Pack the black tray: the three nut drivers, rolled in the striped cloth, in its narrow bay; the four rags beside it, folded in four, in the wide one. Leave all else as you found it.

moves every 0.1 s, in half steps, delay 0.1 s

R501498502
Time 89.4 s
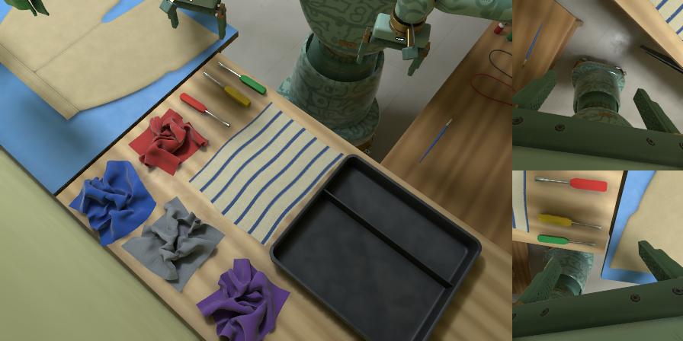C566 R470686427500600501404500528110e446649492 L582688404499600500404499528110e654631391

E505510
L501498502 E518534
R500500500 E532561
E539576
E535569
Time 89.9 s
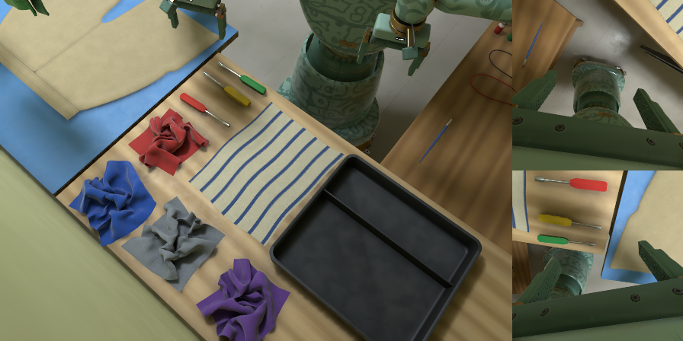C566 R470686427500600501404500528110e446649492 L582688404499600500404499528110e654631391

hold
hold
hold
hold
hold
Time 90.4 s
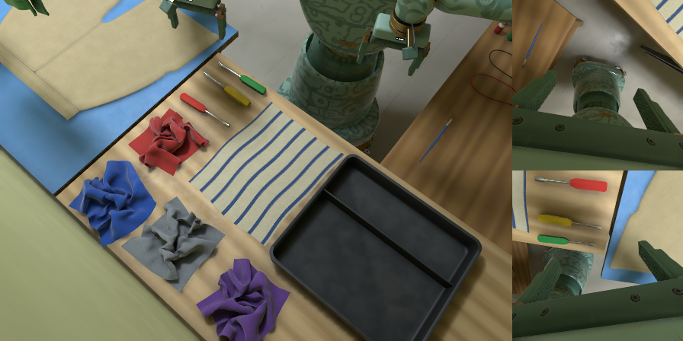C566 R470686427500600501404500528110e446649492 L582688404499600500404499528110e654631391

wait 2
E498497
E489479
E473448
E455414
E440386
E431369
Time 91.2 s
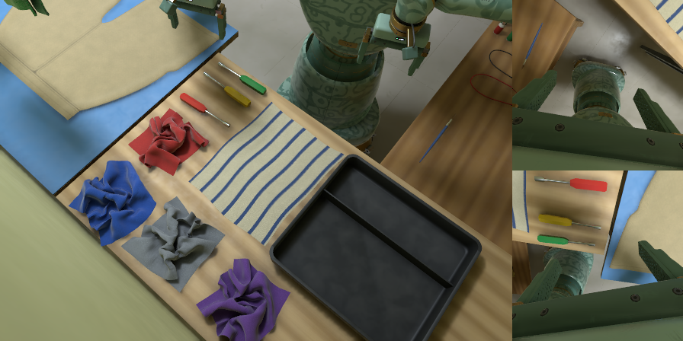C566 R470686427500600501404500528110e446649492 L582688404499600500404499528110e654631391

E430367
E437380
E451407
E469442
hold
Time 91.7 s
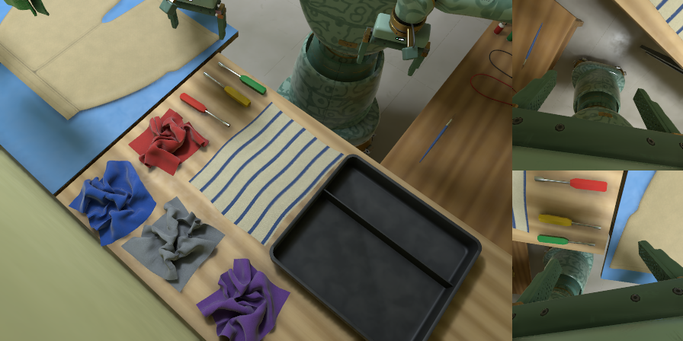C566 R470686427500600501404500528110e446649492 L582688404499600500404499528110e654631391

hold
hold
hold
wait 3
B501500498
B504501495
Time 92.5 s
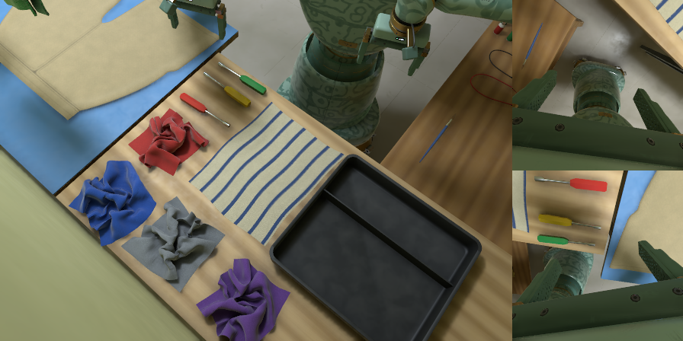C566 R470686427500600501404500528110e446649492 L582688404499600500404499528110e654631390

B507503491
B510504486
B512505482
B514505479
B517506476
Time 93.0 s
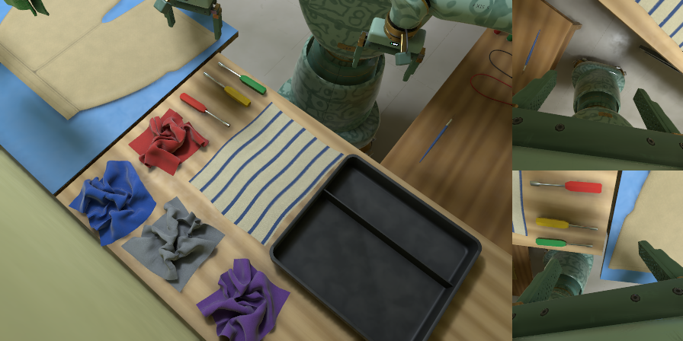C566 R467687428500600501405500533110e446649495 L577688399499600500405499532110e647631381

B519507474
B520507471
B522507469
B523508468
B523508467
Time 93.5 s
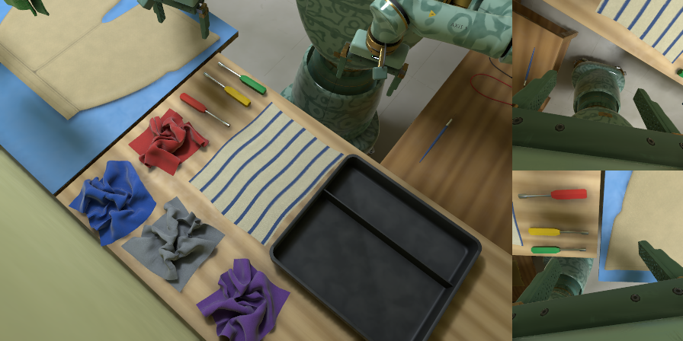C566 R460686430500600501409500542110e446649498 L567688390499600500409499542110e636631367

B523508467
B524508467
B523508467
B522508469
B521508470
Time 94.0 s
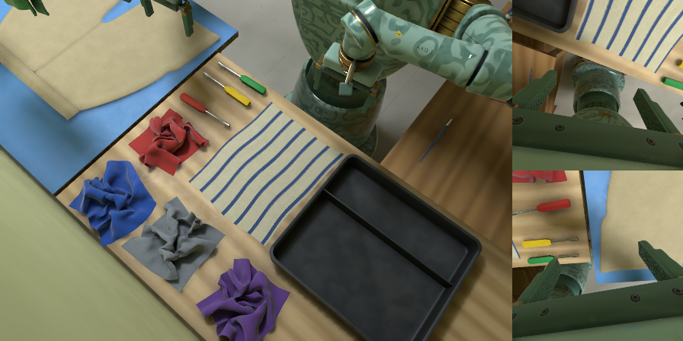C566 R451687433500600501415500553110e446649502 L553688380499600500415499553110e618631348

B519507473
B517506475
B515505478
B513504482
B510504486
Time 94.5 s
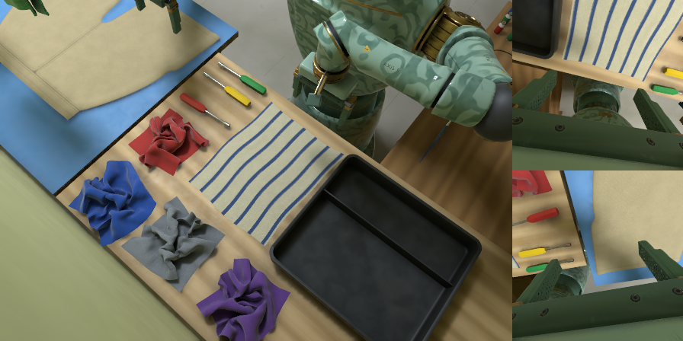C566 R445687437501600501421500562110e447649507 L540688374499600500421499562110e600631334

B507503490
B505502493
hold
hold
hold
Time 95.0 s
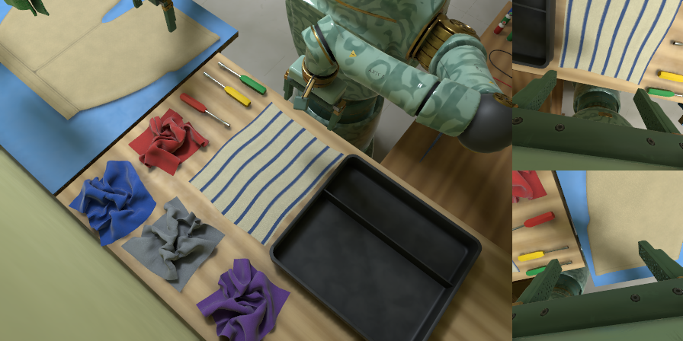C566 R443687438501600501423500564110e447649507 L536688372499600500423499564110e596631331

hold
R501486502e500496500 L501488502e509470513
R503468503e502484501 L503468503e515438527
R503454503498500501500e502470501 L505454504e518426532
R503452503e504464499 L503452503e515430529
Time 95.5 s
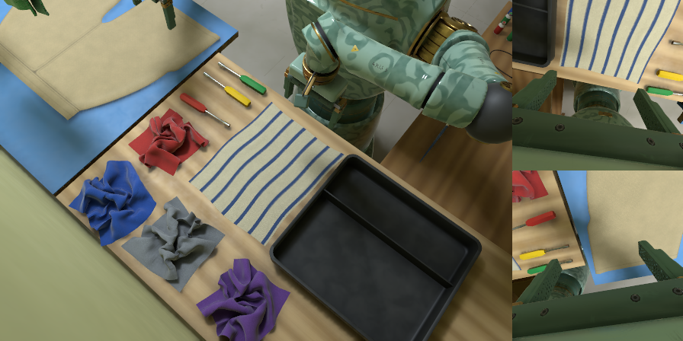C566 R443683438501600501423500564110e447648507 L536684372499600500423499564110e598625334

R500460500e505462497 L500458500e511438526
R499472498e503468497 L499472498e507452519
R499488498501500498500e499486496 L499488498e503472511
hold
hold
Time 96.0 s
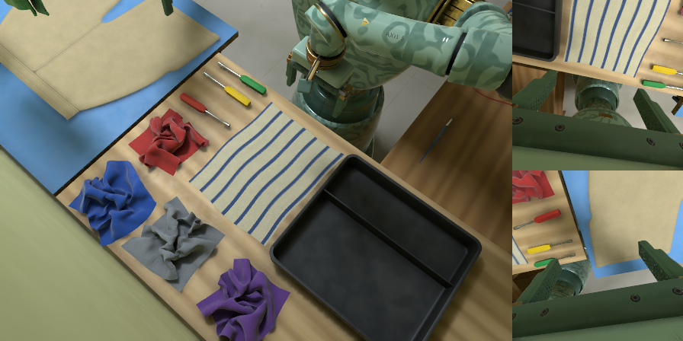C566 R443674439501600501423500564110e448640507 L536675372500600500423499564110e601610340

hold
R502496501
E501501
E515514
E542540
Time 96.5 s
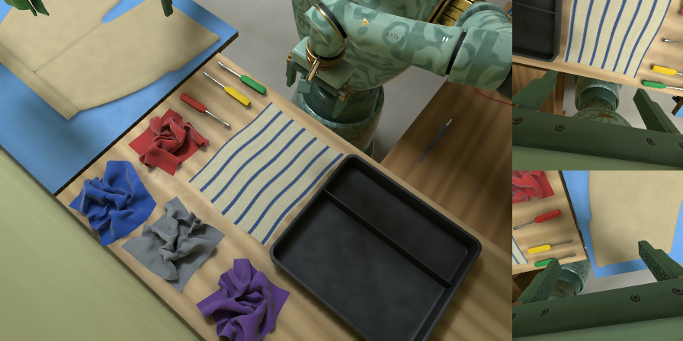C566 R443674438501600500423500564110e448640507 L536675372499600500423499564110e601610340

E574571
E599594
E606601
E593588
E562559
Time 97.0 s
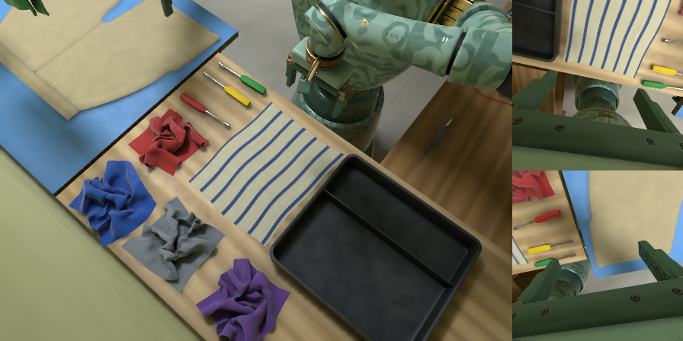C566 R443674438501600500423500564110e448640507 L536675372499600500423499564110e601610340

hold
hold
hold
hold
hold
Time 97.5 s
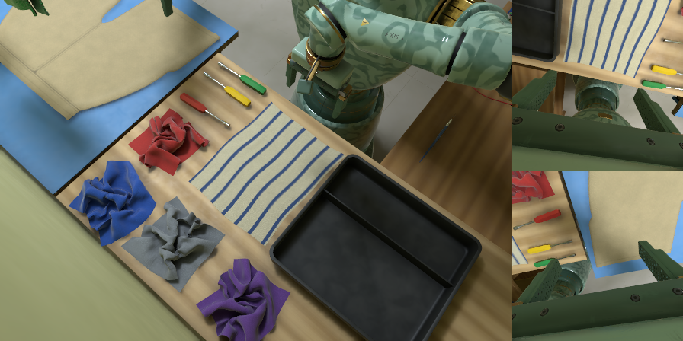C566 R443674438501600500423500564110e448640507 L536675372499600500423499564110e601610340

hold
R516506497500492500497 L506500492500506500500
R532514491500482500491 L514500483500514500493
R545522485501472502500 L522502476500520500500
R557526484500466500494 L528504471500524500496
R560528484500462500500 L530506470500528500500
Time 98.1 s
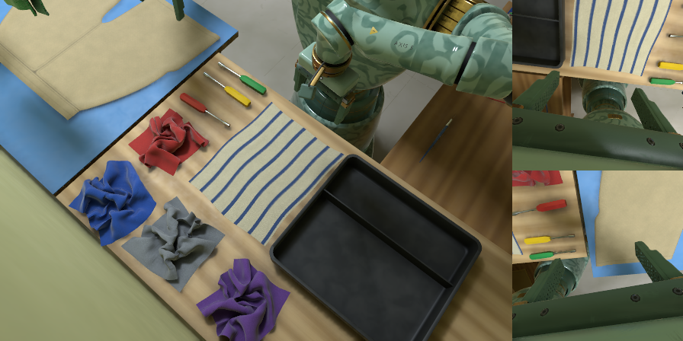C566 R452679435500600501412500548095e447641504 L540676367499600500433499574099e607613337

R557530484500462500494 L527506470499528498495
R555530485500464500500 L527508470499526498500
R554530486499464498494 L528508471500526500496
R551528486499464498500 L531508471500526500500
R551528486500464500494 L530510470499528498495
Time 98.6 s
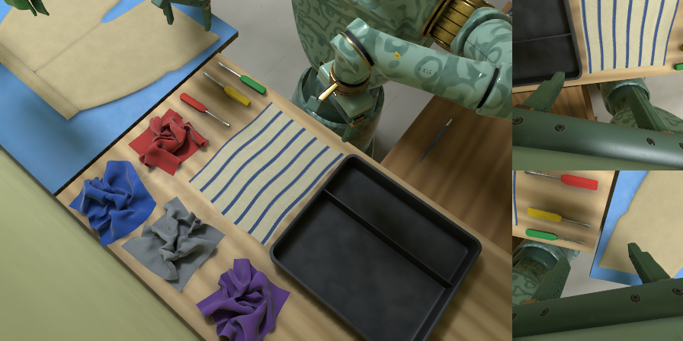C566 R467687431500600501401500514083e445643498 L548678358499600500455500589090e616621333

R548530489500462500500 L527510472499528498500
R545530488499462498494 L528510474502526499496
R543528490499464498500 L529510476500526500500
R542530491500464500496 L529512476500528500492
R540530492500468500500 L531514474499530498500
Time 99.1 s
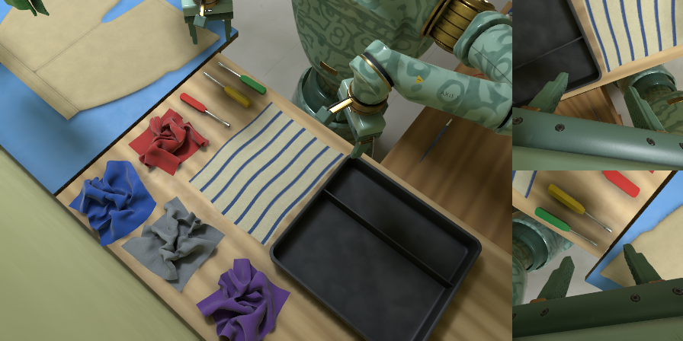C566 R480696427500600501402500478067e443646488 L556681351500600500480500598073e626628331

R538530492499470498496 L530514477499534498492
R536528493499472498500 L529514478500536500500
R535528494500472500496 L530516477500536500491
R535530494500472500500 L529518476500536500500
R533530493499474498496 L528520477500536500492
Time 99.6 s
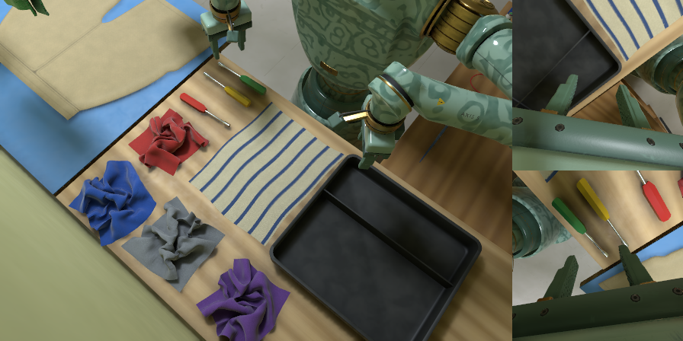C566 R489704425500600501411500454059e443650481 L563685344500600500511500599056e633635330

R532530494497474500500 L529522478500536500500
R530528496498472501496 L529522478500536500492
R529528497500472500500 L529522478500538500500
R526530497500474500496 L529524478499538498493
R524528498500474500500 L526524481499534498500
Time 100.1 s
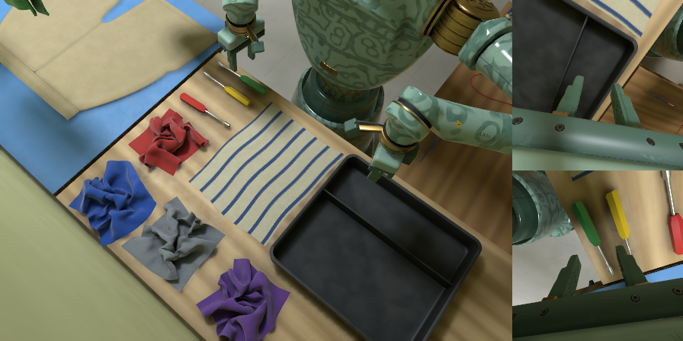C566 R497712423500600500426500432047e443657472 L571692338500600500546500589033e642643332

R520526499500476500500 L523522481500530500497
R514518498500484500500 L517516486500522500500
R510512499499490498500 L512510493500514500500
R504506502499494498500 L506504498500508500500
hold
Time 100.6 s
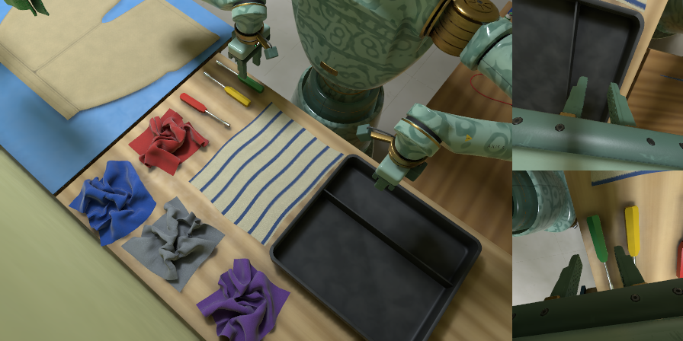C566 R501718423500600500439500421047e444663467 L576697334500600500564500577030e648648334

R500498500
hold
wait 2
R492506506
R483514511
R476522515
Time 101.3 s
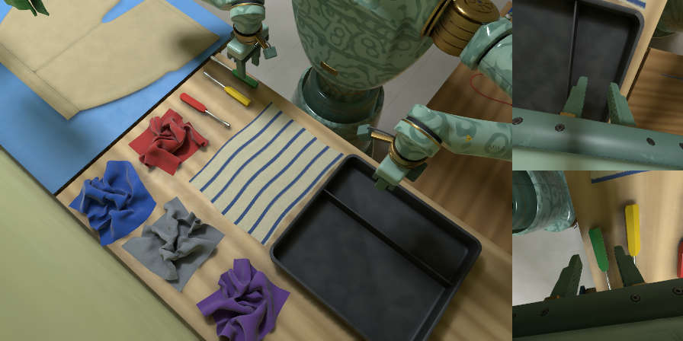C566 R500720424500600500439500421047e444664470 L576697334500600500564500576030e648648334

R474530516500500503500
R482536513
R489538509
R494530505
R498518501
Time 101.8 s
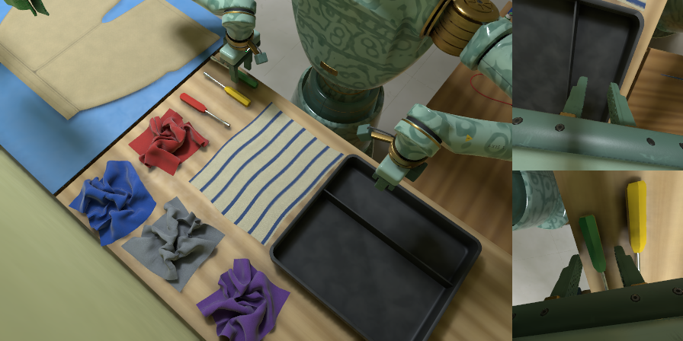C566 R495729427499600500440500420047e444671478 L576697334500600500564500577030e648648334

R500508500
hold
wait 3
R501500502
R501502502
R500504500
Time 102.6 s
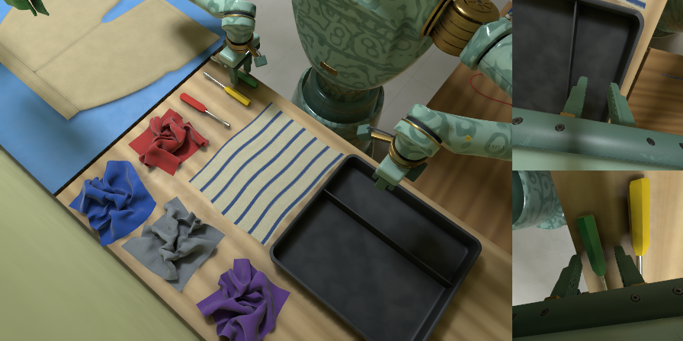C566 R495730427499600500439500420047e445671478 L576697334500600500564500577030e648648334

R500504500
R501504502
R501504502
hold
R500504500
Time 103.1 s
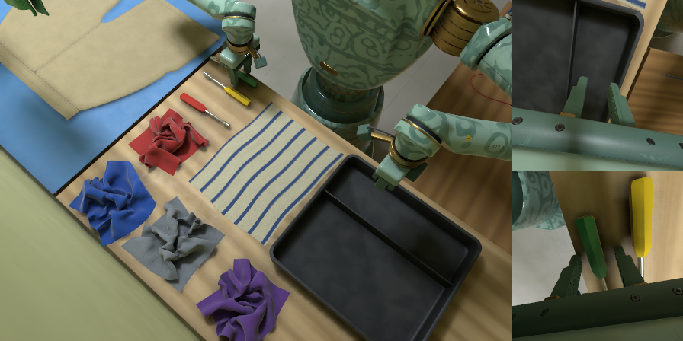C566 R495732427499600500439500420047e445672478 L576697334500600500564500577030e648648334

R500504500
R500504500
hold
R501502502
R501504502
R500500500
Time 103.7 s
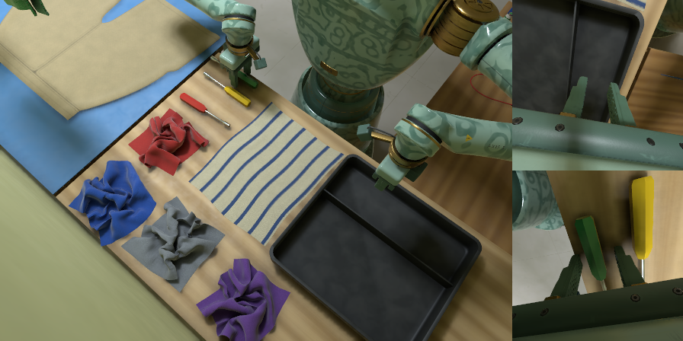C566 R495733427499600500439500420047e445673478 L576697334500600500564500577030e648648334

hold
hold
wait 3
R501496502499500498460
R503492503
R501494502
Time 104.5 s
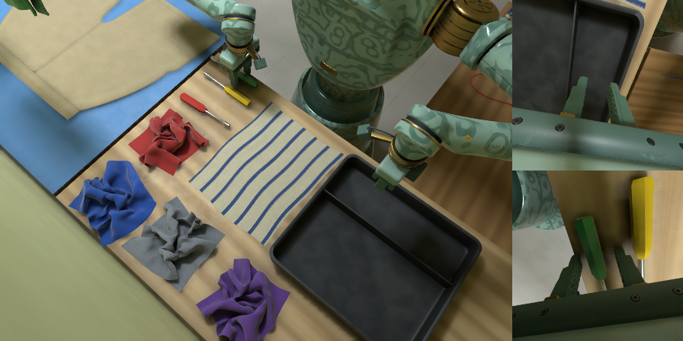C566 R495732427500600500440500420039e445673478 L576697334500600500564500577030e648648334

hold
R500498500
hold
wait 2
R502480499
R503460497
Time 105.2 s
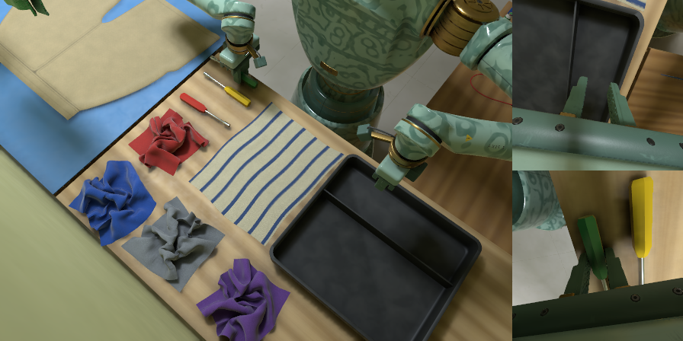C566 R495731427500600500439500420023e444671478 L576697334500600500564500577030e648648334

R506444492
R511436483
R522448461501502502500
R530466443
R536478434502502499500
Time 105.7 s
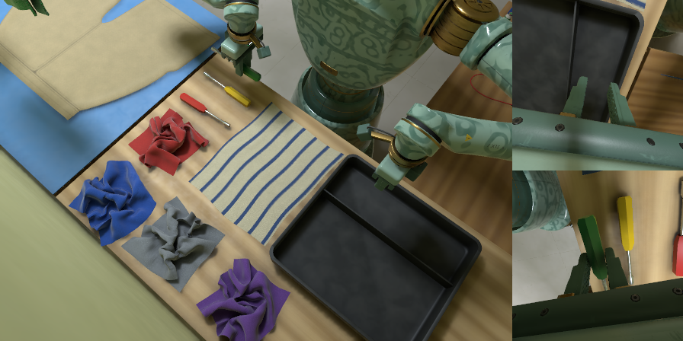C566 R498718422499600500439499421023e444662469 L576697334500600500564500577030e648648334

R536484434
R537488432499502498500
R537490432e532502429
R539492431
R540496432
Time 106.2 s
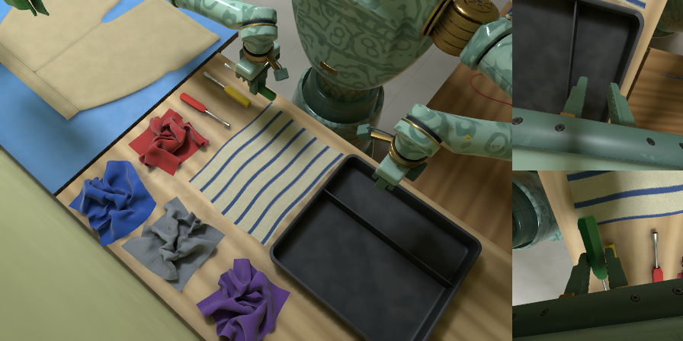C566 R508713401500600501437501422023e453659443 L576697334500600500564500577030e648648334

R540500432499502498500
R540504432
R540506432
R541510434497502500500
R542514436e551522452
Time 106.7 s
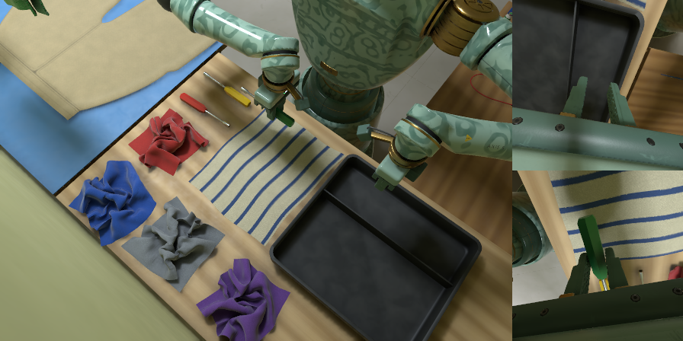C566 R518714384500600501437501423023e463659429 L576697334500600500564500577030e648648334

R541518437
R538526439
R535534445499502498500
R526548460
R513556476
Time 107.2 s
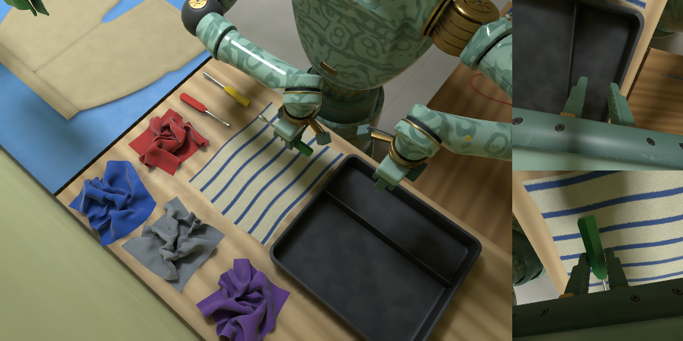C566 R530721365500600501435501424023e480667416 L576697334500600500564500577030e648648334

R505546491
R502532499
R500518500
hold
hold
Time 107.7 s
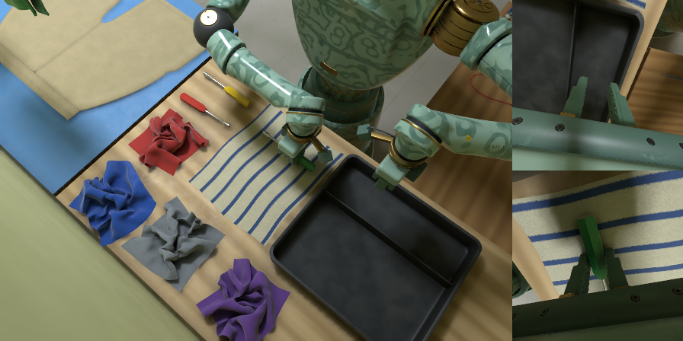C566 R531731363500600500436500424023e482672416 L576697334500600500564500577030e648648334

hold
hold
R500500503500500500513
hold
hold
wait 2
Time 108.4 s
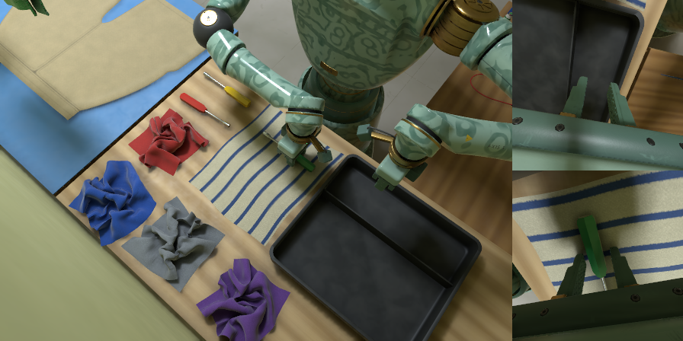C566 R531731363500600500436500424036e482672416 L576697334500600500564500577030e648648334

R500478503500500500503
R498456504500500500507
R486438509498498501500
R473434518
R449450530500498500500
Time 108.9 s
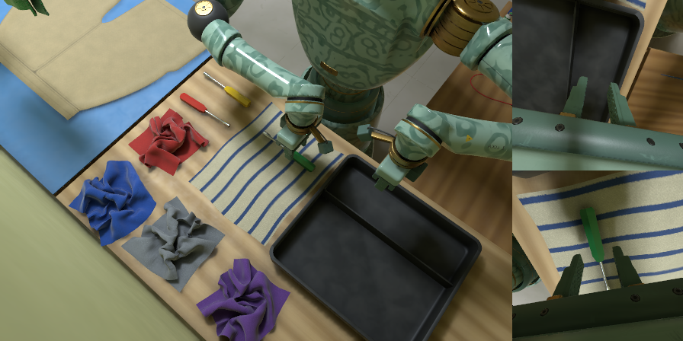C566 R529721365500600499436499423043e480666416 L576697334500600500564500577030e648648334

R430470538500496500500e440488543
R422482544e437498553
R421488546501496502500
R421492546
R419494547
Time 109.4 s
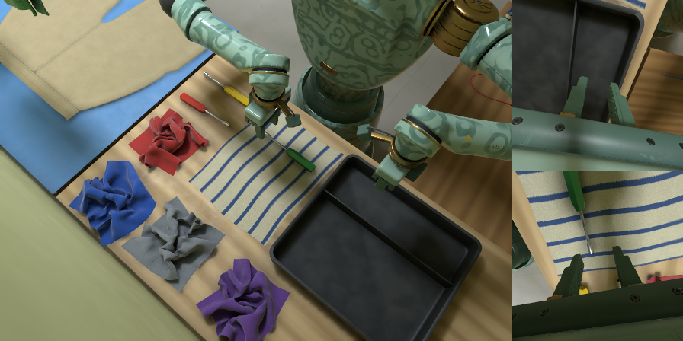C566 R507714377500600499438499421043e461661432 L576697334500600500564500577030e648648334

R419496547500498500500
R421498546500496500500
R424504546501496502500
R424510546e468516571
R424516546501498502500
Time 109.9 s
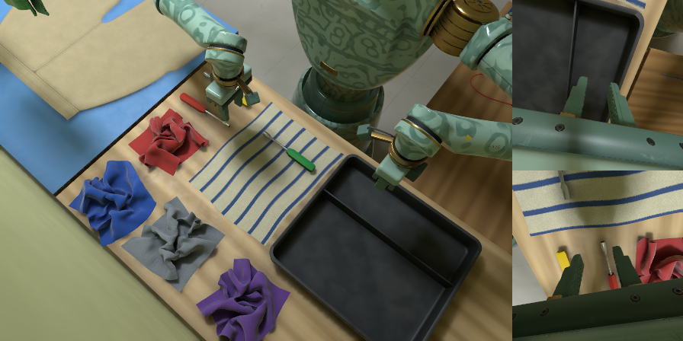C566 R486714390500600499440500420043e449663452 L576697334500600500564500577030e648648334

R425522545
R431526542500498500500
R440526537500498500500
R455520527501498502500
R473514518
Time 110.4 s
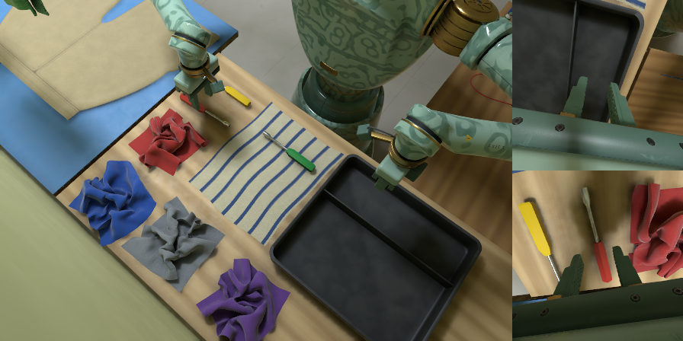C566 R469720400500600500442500419043e445667467 L576697334500600500564500577030e648648334

R486506509
hold
hold
R501500502
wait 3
R501498502
hold
hold
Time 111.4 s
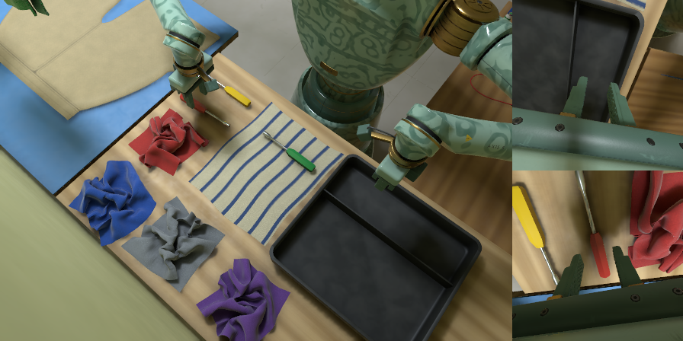C566 R467722402500600500442500418043e445668470 L576697334500600500564500577030e648648334

R500510500
R500524500
R500534503499500498500
R498538501
R498532501
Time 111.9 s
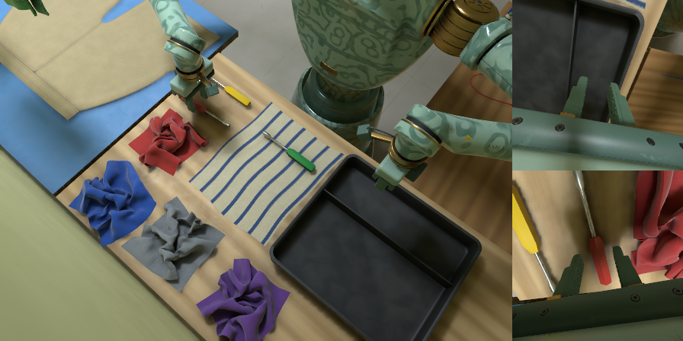C566 R466729402500600500442500418043e445672471 L576697334500600500564500577030e648648334

R500520500498498501500
R501508502
R501502502
hold
hold
R501498502500500500465
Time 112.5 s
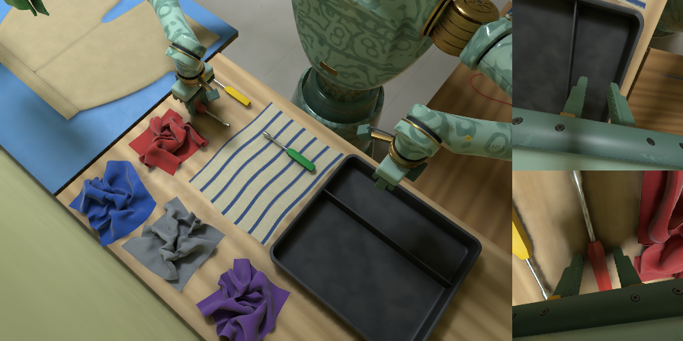C566 R466732402500600500443500418043e446674471 L576697334500600500564500577030e648648334

hold
hold
hold
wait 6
R500480500
R502458499500502500500
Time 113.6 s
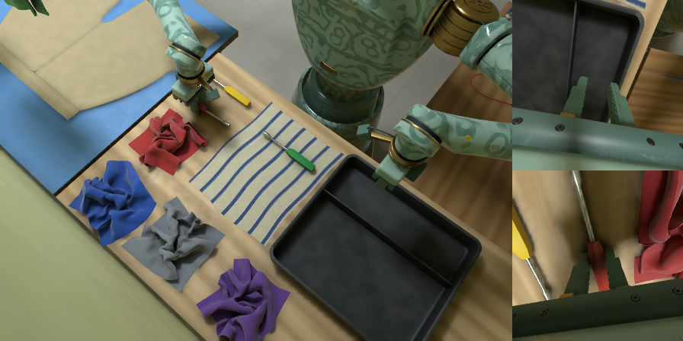C566 R466731402500600500443500418023e445673471 L576697334500600500564500577030e648648334

R509440495
R519434489502502499500
R541450474502504499500
R559470461
R566482455500502500500
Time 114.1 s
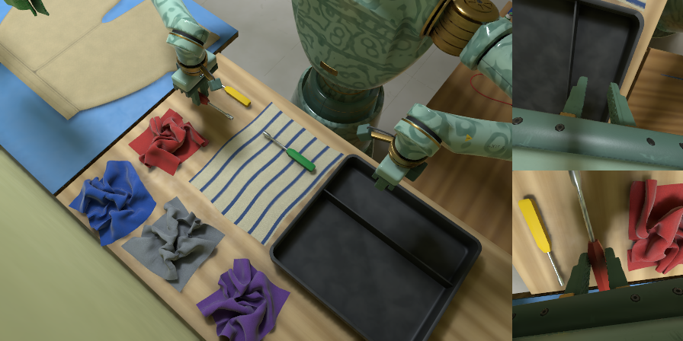C566 R471718399500600500441500419023e445666466 L576697334500600500564500577030e648648334

R569486455500504500500e522496429
R568490456
R569492455499502498500
R569496455499504498500
R570502456500504500500
